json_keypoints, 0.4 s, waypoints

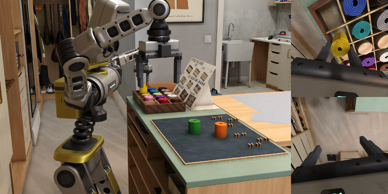R 378 -413 390, 0 0 -100, 81 59 0, 110. L 97 762 129, 0 -1 -100, 97 -23 0, 49. Base. Camera 532 -1431 602, -18 95 -24, 98 19 -1
{"right": {"points": [378.2, -413.7, 510.4, 325.7, -451.7, 390.3, 430.9, -375.2, 390.6]}, "left": {"points": [97.3, 762.8, 248.5, 130.1, 754.2, 128.4, 63.5, 770.0, 128.6]}, "base": [0.0, 0.0, 0.000]}

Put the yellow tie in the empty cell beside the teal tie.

{"right": {"points": [378.2, -413.4, 510.5, 325.7, -451.3, 390.4, 430.9, -374.9, 390.7]}, "left": {"points": [97.5, 763.9, 197.7, 129.9, 755.4, 77.7, 64.6, 770.9, 77.8]}}
